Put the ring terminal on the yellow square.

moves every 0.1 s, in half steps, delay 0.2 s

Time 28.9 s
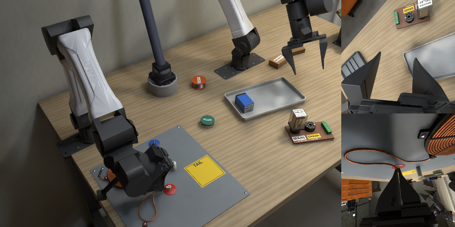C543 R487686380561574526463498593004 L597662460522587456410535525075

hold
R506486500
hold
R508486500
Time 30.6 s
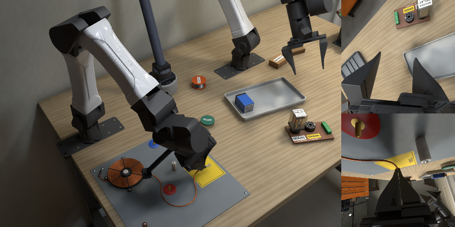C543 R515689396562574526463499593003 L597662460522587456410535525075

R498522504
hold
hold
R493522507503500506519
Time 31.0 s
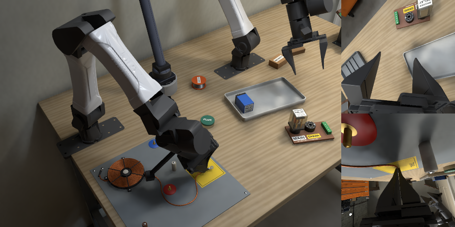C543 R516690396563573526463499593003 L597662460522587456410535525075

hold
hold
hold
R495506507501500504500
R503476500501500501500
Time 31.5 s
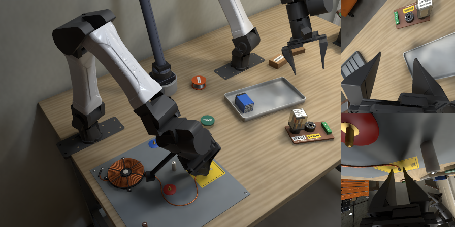C543 R516690396564573525463500593022 L597662460522587456410535525075

R502448496499500499515
R498422491499500496500
R487406485496498493523
R471404477
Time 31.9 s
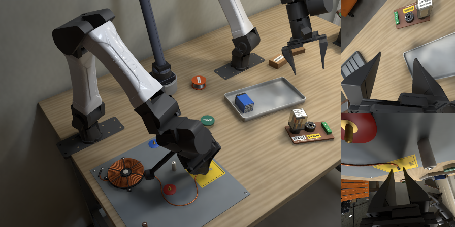C543 R515686396562574526463498593037 L597662460522587456410535525075

R463414477497500494519
R461430484
R473450492
R486468497
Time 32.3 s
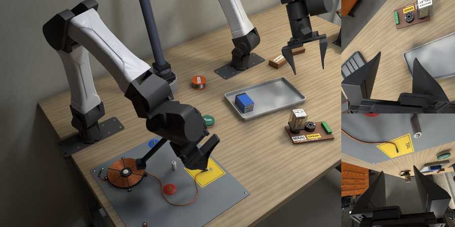C543 R509672392564573525463500593075 L597662460522587456410535525075

R497480497
hold
hold
hold
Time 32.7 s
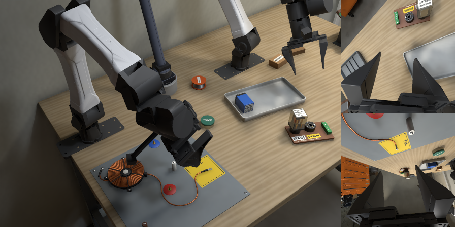C543 R506669392563573526463499593075 L597662460522587456410535525075

hold
hold
hold
hold
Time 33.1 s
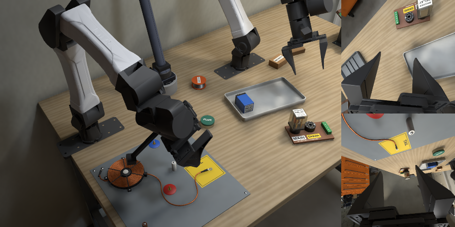C543 R506669392563573526463499593075 L597662460522587456410535525075

hold
hold
hold
hold
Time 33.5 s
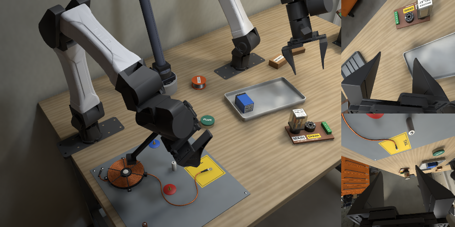C543 R506669392563573526463499593075 L597662460522587456410535525075

done
